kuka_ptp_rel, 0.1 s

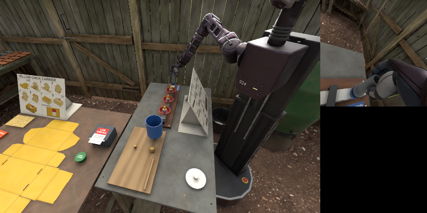R joints 52 120 -116 106 17 -32 133, 93 -621 155, 3 -2 -100, 12 -99 3, 17, tips 13 25 104, 20 55 105, 5 55 105, -9 36 47, -18 35 42. Torso joints 733. Base. Camera 765 279 758, -38 -66 -65, -85 52 -3

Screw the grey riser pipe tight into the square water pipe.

PTP_REL {A1 -0.40, A2 -0.26, A3 0.53, A4 0.28, A5 1.36, A6 -1.17, A7 0.35}
GRIP(2.6)
